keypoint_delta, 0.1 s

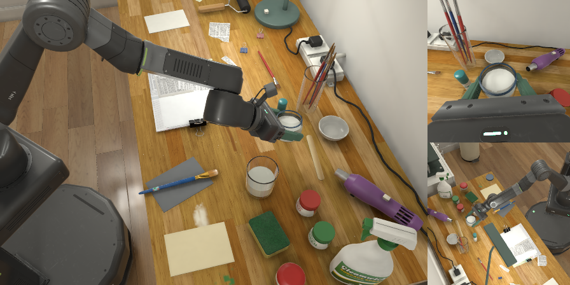R 197 760 581, 80 56 22, 34 -13 -93, 71. Camera 871, 0 82 57, 100 0 0

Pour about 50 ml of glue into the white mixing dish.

R548500506507503482498498501
